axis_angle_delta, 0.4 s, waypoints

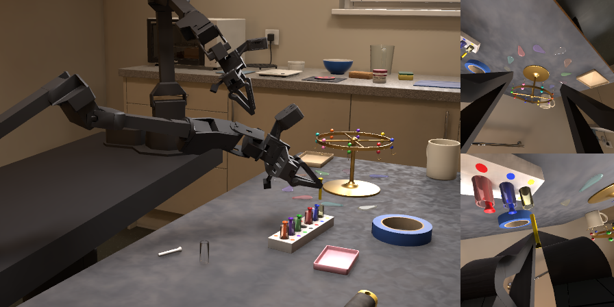R 570 75 92, 78 39 -48, -45 89 0, 5. L 368 277 202, 52 15 -84, -27 96 0, 66. Camera 789 -1101 433, -32 92 -23, 94 33 1

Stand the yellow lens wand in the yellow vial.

right position: 0.3 -0.2 -1.6; rotation: 0.18 -0.26 -0.95 1.2; gripper: 0.0
left position: 0.0 0.0 0.0
